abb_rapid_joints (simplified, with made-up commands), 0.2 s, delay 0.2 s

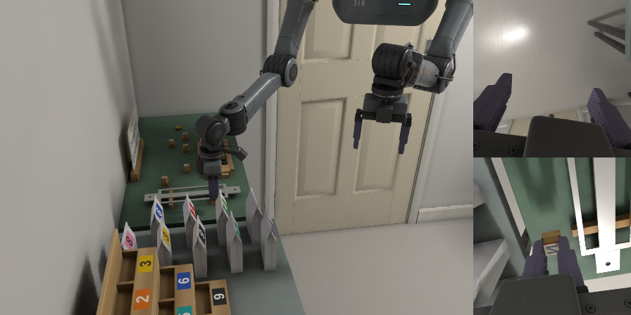R joints 28 6 16 54 19 -82 32, 557 -413 68, 1 0 -100, -92 -38 -1, 17. L joints 34 -14 -17 78 -3 -115 25, 565 29 291, 0 0 -100, 0 -100 0, 94. Torso joints 669. Base. Camera 1543 -15 773, -83 -27 -48, -30 95 -2
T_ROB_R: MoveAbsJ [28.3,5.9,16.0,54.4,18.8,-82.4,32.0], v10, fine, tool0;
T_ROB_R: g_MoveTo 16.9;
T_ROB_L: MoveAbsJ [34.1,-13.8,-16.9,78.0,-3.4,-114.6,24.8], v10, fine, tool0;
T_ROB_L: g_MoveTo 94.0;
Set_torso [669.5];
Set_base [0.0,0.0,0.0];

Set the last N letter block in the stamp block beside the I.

T_ROB_R: MoveAbsJ [16.1,6.0,15.2,74.5,33.8,-91.9,42.4], v500, fine, tool0;
T_ROB_R: g_MoveTo 8.9;
Set_base [0.1,0.1,0.0];
